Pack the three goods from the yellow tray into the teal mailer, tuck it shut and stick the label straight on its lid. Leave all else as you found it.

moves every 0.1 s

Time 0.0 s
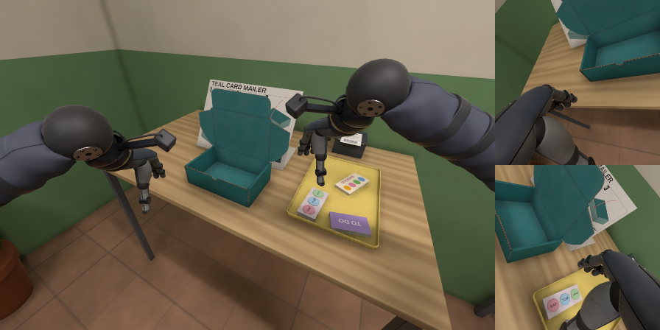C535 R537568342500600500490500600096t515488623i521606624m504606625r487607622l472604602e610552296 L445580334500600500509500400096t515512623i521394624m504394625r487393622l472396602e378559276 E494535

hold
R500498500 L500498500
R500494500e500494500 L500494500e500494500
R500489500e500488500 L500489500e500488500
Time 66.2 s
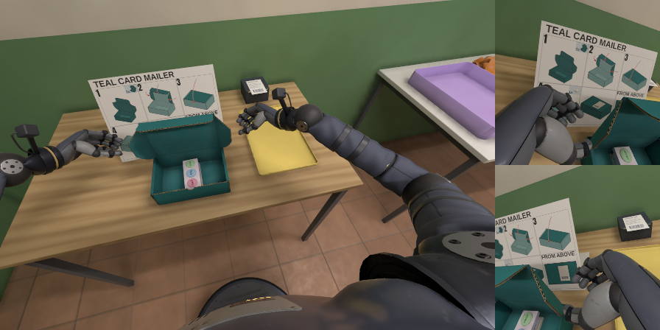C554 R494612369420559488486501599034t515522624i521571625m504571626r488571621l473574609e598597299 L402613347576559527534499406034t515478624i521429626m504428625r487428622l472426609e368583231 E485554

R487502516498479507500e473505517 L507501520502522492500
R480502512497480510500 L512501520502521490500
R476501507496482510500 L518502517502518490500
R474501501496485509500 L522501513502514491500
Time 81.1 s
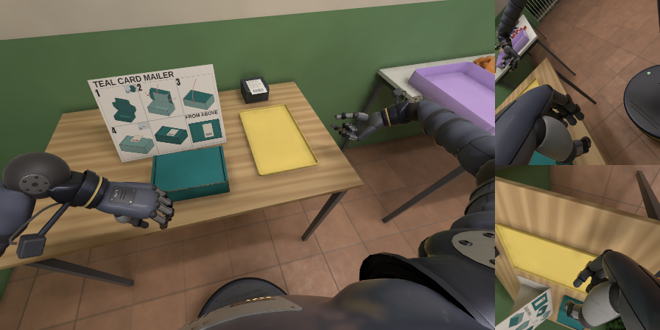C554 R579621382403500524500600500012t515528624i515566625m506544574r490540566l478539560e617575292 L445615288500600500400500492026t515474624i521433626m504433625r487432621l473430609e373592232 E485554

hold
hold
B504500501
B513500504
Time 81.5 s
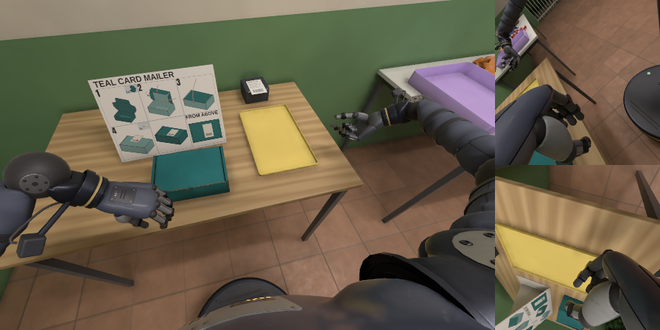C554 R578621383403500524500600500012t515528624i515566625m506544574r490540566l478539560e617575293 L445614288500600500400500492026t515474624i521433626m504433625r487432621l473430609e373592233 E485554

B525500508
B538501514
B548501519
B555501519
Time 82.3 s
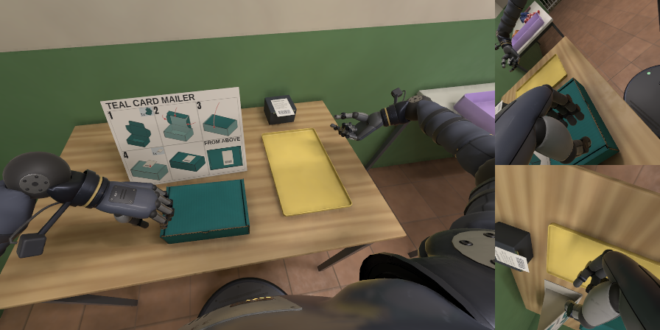C554 R578621382403500524500600500012t515528624i515566625m506544574r490540566l478539560e617575292 L445614288500600500400500492026t515474624i521433626m504433625r487432621l473430609e373592232 E485554

B551501514
B542501512
B531501509
B519501504
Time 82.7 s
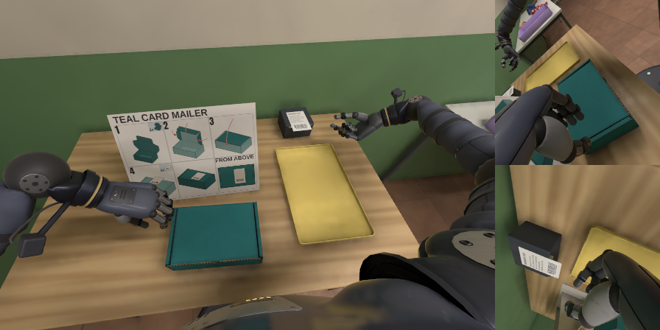C554 R578621382403500524500600500012t515528624i515566625m506544574r490540566l478539560e617575292 L445615288500600500400500492026t515474624i521433626m504433625r487432621l473430609e373592231 E485554

hold
hold
hold
hold
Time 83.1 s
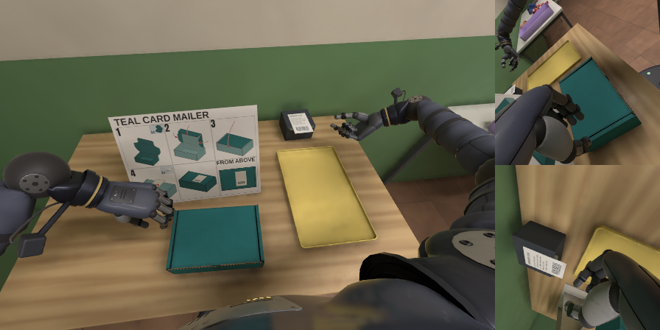C554 R578621383403500524500600500012t515528624i515566625m506544574r490540566l478539560e617575293 L445614288500600500400500492026t515474624i521433626m504433625r487432621l473430609e372592233 E485554

hold
hold
hold
hold
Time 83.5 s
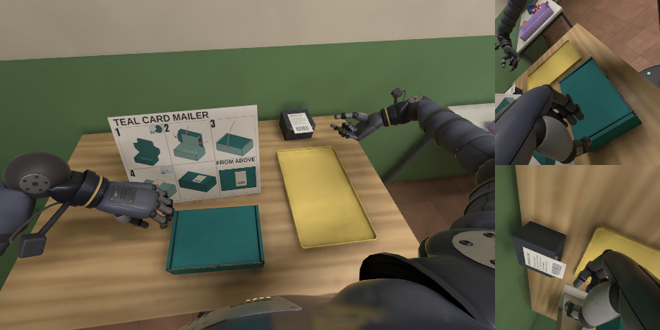C554 R578621382403500524500600500012t515528624i515566625m506544574r490540566l478539560e617575292 L445614288500600500400500492026t515474624i521433626m504433625r487432621l473430609e373592232 E485554

hold
hold
R497512502 B500500500
R494524503
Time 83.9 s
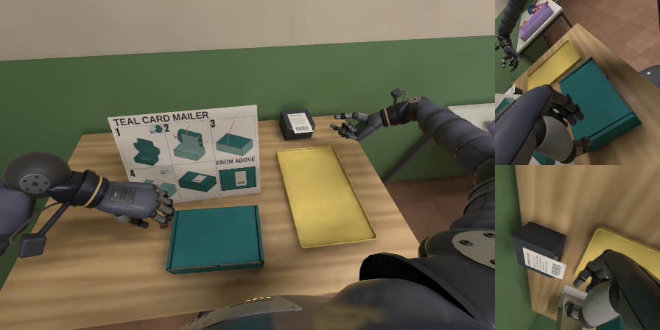C554 R578623383403500524500600500012t515528624i515566625m506544574r490540566l478539560e616576293 L445614288500600500400500492026t515474624i521433626m504433625r487432621l473430609e373592232 E485554

R493529503
R493528503
R493528503
R493526503
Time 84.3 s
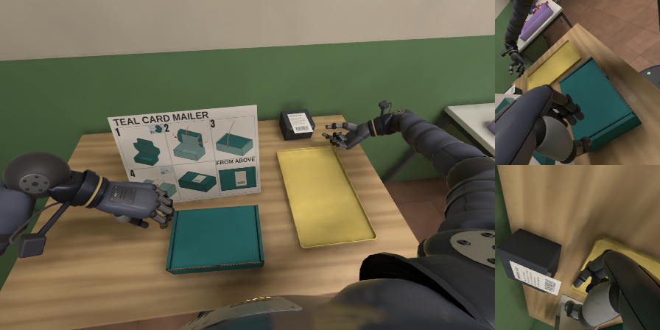C554 R575635384403500523500600500012t515528624i515566625m506544574r490540566l478539560e610583297 L445614288500600500400500492026t515474624i521433626m504433625r487432621l473430609e373592232 E485554

R495516502
hold
hold
hold
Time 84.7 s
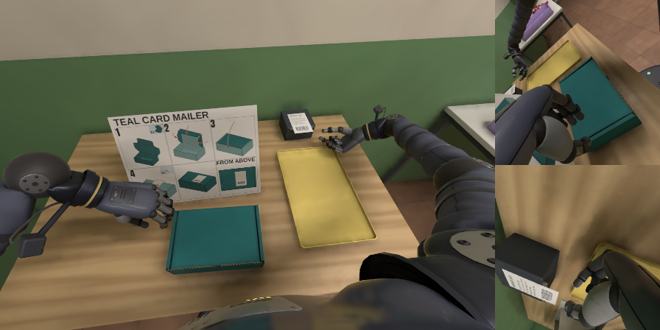C554 R574640385403500524500600500012t515528624i515566625m506544574r490540566l478539560e608585298 L445614288500600500400500492026t515474624i521433626m504433625r487432621l473430609e373592232 E485554

R490500505
R479501510
R476501512500501500500
R479500511
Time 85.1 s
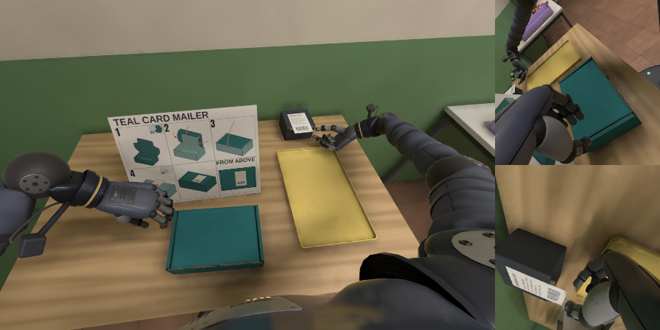C554 R567640388403500524500600500012t515528624i515566625m506544574r490540566l478539560e605586300 L445615288500600500400500492026t515474624i521433626m504433625r487432621l473430609e373592232 E485554

R484500508
R489500505
R494500503
hold
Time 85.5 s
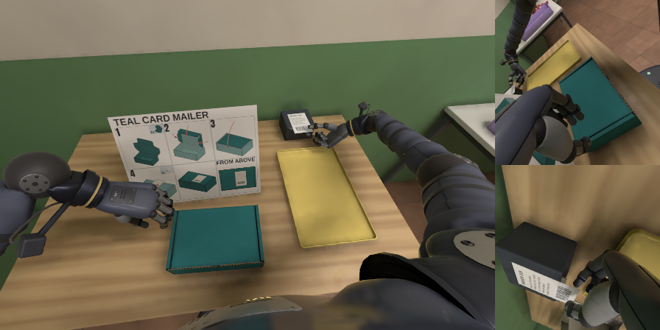C554 R561640391403500524500600500012t515528624i515566625m506544574r490540566l478539560e602587303 L445614288500600500400500492026t515474624i521433626m504433625r487432621l473430609e373592232 E485554

R500499500
R500499500
Rt500503500i500498500
Rt500504500i500497500
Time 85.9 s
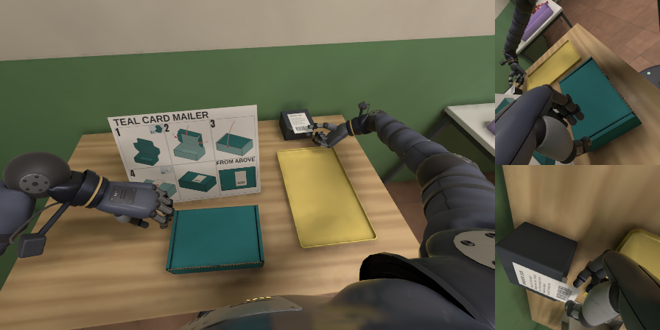C554 R561640391403500525500600500010t515529624i516565625m506544574r490540566l478539560e602587303 L445614288500600500400500492026t515474624i521433626m504433625r487432621l473430609e373592232 E485554

hold
Rt500503500i500497500
Rt500503500i500497500
hold
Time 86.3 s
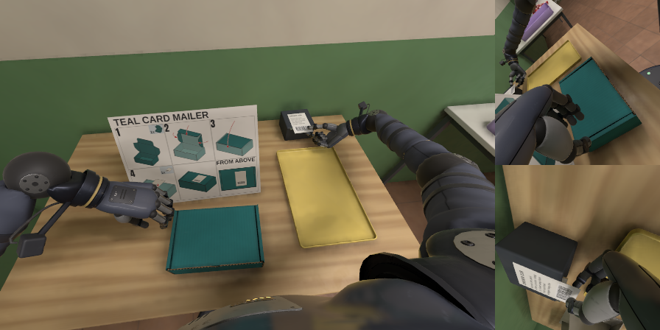C554 R561640391403500525500600500004t515533624i516562625m506544574r490540566l478539560e602587303 L445614288500600500400500492026t515474624i521433626m504433625r487432621l473430609e373592232 E485554

Rt500503500i500497500
Rt500503500i500497500
Rt500503500i500497500
Rt500503500i500497500
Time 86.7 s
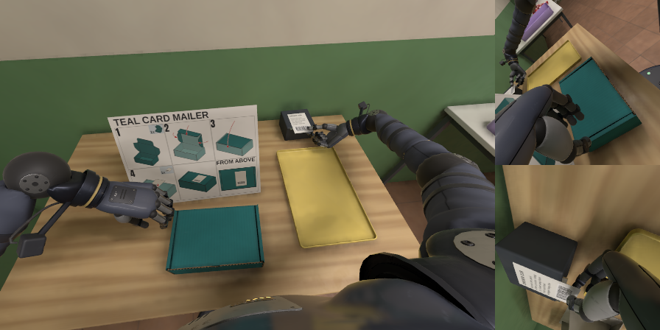C554 R561640391403500525500600500000t515537624i516559625m506544574r490540566l478539560e602587303 L445614288500600500400500492026t515474624i521433626m504433625r487432621l473430609e373592232 E485554

Rt499503500i500496500
Rt499503500
Rt500503500i501496500
Rt500503500i500496500
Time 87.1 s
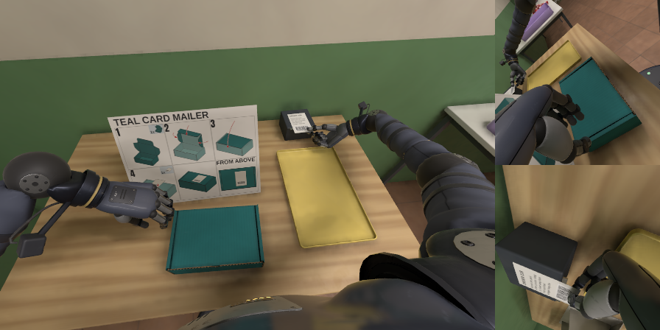C554 R561640391403500525500600500000t515540624i516554625m506544574r490540566l478539560e602587303 L445614288500600500400500492026t515474624i521433626m504433625r487432621l473430609e373592232 E485554

R500499500t500503500i500496500
R500495500t500502499i500498499
R499489499t501506497i501494497m500500498r500500498l501500498
R500481498t501510496i502490496m500500497r500500497
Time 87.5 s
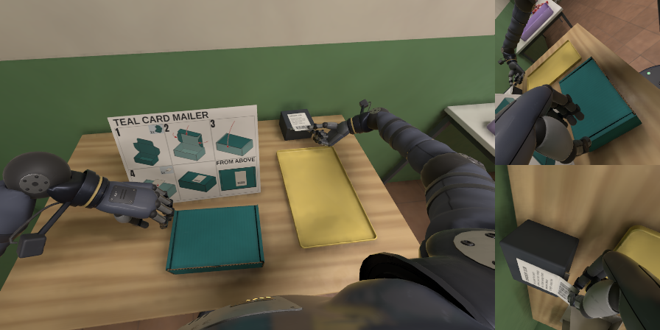C554 R561637391403500525500600500000t516541624i516553625m506544573r490540565l479539559e603586302 L445615288500600500400500492026t515474624i521433626m504433625r487432621l473430609e373592232 E485554

R501475496i502490496m500500497r500500497l501500497e516485494
R501471495m500500497r500500497
R501472495m500500497r500500497l501500497
R500483497m500500497r500500497
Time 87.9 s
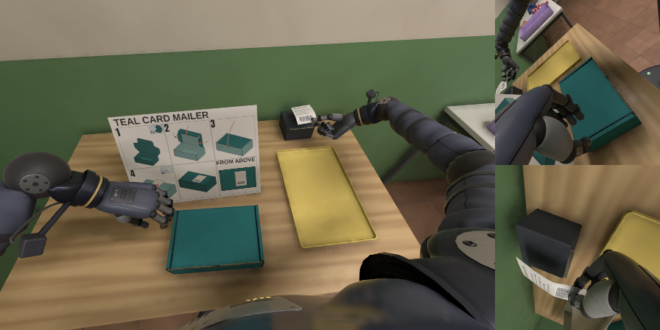C554 R562625389403500525500600500000t515542623i517552625m506544569r490540561l479539555e610580299 L445615288500600500400500492026t515474624i521433626m504433625r487432621l473430609e373592232 E485554

R500494499m500500497r500500497l500500498
Rm500500497r500500497l500500498
hold
R500500500m500500497r500501498l500501498
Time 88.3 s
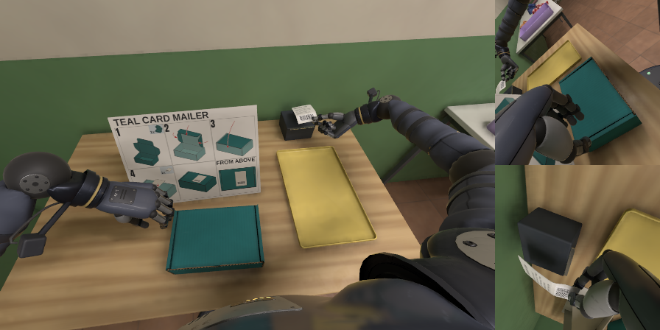C554 R562625389403500525500600500000t515542623i517552625m506544566r491540558l479539553e611579298 L445615288500600500400500492026t515474624i521433626m504433625r487432621l473430609e373592232 E485554

B493500498
B481500496
Rm500501498r499501499l500501499 B469500493
B458500491
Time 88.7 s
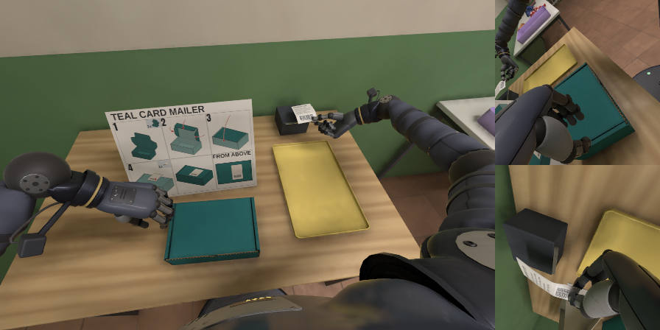C554 R562625389403500524500600500000t515542623i517552625m506545563r490541557l479541552e610579300 L445615288500600500400500492026t515474624i521433626m504433625r487432621l473430609e372592233 E485554

B448500488
Rr500501499l500501499 B442501487
B438501485
B438501486
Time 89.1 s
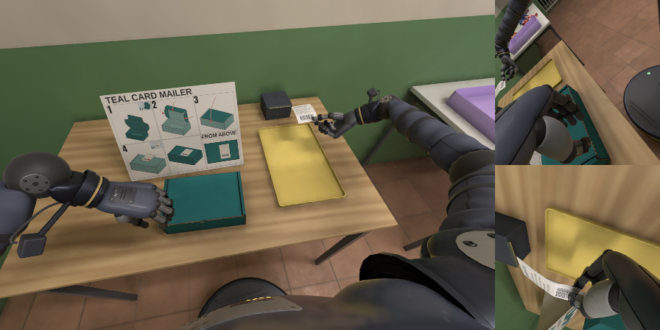C554 R562625389403500525500600500000t515542623i517552625m506545563r490542556l478542551e610579302 L445615288500600500400500492026t515474624i521433626m504433625r487432621l473430609e372592235 E485554

B440501487
B446500488
B454500490
B464500491
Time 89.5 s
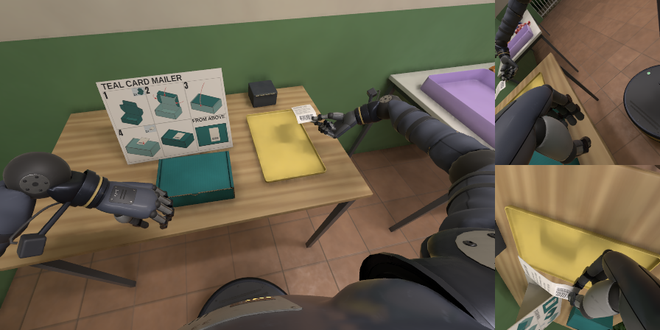C554 R561624389403500525500600500000t515542623i517552625m506545563r490542556l478542551e610579301 L445614288500600500400500492026t515474624i521433626m504433625r487432621l473430609e372592235 E485554

B475500493
B489500497
hold
hold
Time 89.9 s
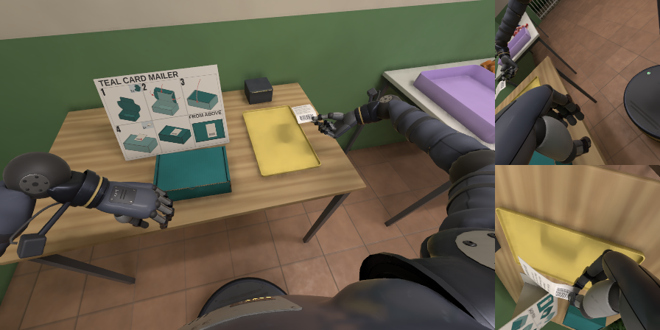C554 R562625389403500525500600500000t515542623i517552625m506545563r490542556l478542551e611579298 L445615288500600500400500492026t515474624i521433626m504433625r487432621l473430609e373592232 E485554

hold
hold
hold
hold
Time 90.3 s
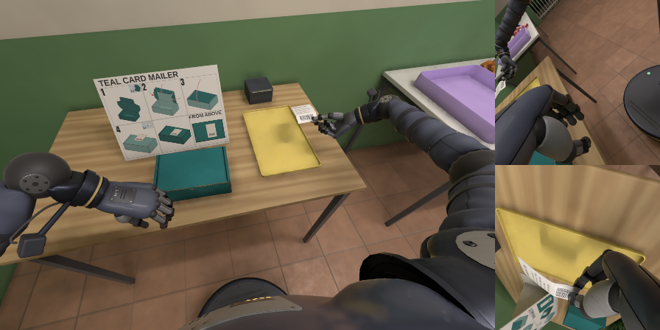C554 R561625389403500525500600500000t515542623i517552625m506545563r490542556l478542551e611579299 L445614288500600500400500492026t515474624i521433626m504433625r487432621l473430609e373592233 E485554

hold
hold
hold
R480499490498500499500
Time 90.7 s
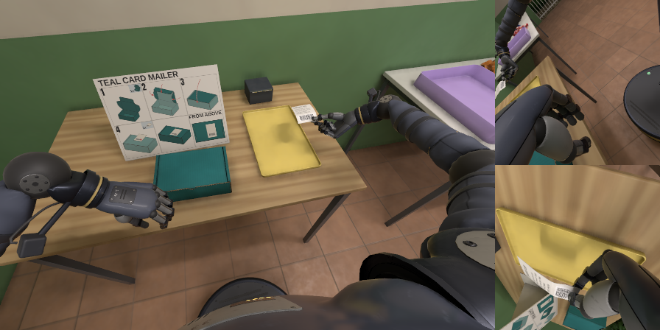C554 R561625389403500525500600500000t515542623i517552625m506545563r490542556l478542551e611579298 L445615288500600500400500492026t515474624i521433626m504433625r487432621l473430609e373592232 E485554

R460499481496500499500
R452499477495500498500
R453499477494500498500
R454498478494500498500
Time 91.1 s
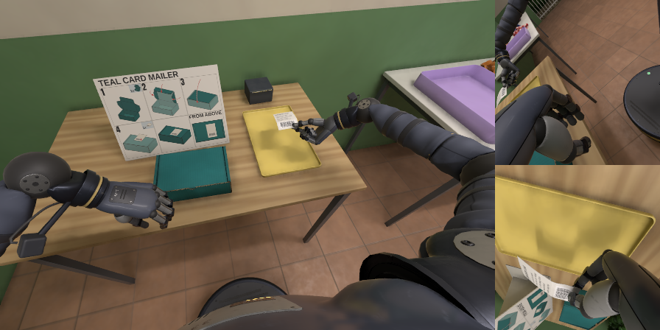C554 R540624379403505525503600491000t515542623i517552625m506545563r490542556l478542551e614578295 L445615288500600500400500492026t515474624i521433626m504433625r487432621l473430609e373592232 E485554

R454499478495499499500
R453499478495499499500e495498507
R453499478495499498500
R453498479495500498500
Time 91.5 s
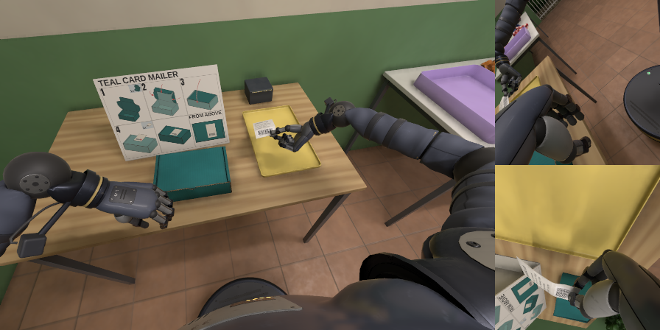C554 R519624369403509523505599484000t515542623i517552625m506545563r490542556l478542551e612578298 L445615288500600500400500492026t515474624i521433626m504433625r487432621l473430609e373592232 E485554

R453499478495500498500 L499500504
R453499478495500498500 L498501525500499500500
R454499478494499499500 L496502548500498500500
R454500479494499499500 L495502559500498500500
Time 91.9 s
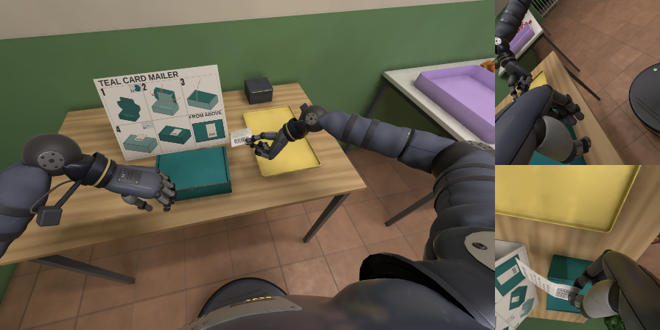C554 R499624360403513522508597476000t515542623i517552625m506545563r490542556l478542551e605580304 L444615302500600500400500490026t515474624i521433626m504433625r487432621l473430609e376594241 E485554

R453500479494500498500e476502519 L495502560500498500500
R453498478495500498500e473501520 L494502558501497500500
R456498479495500498500 L494501554
R469499485 L496501539501498501500
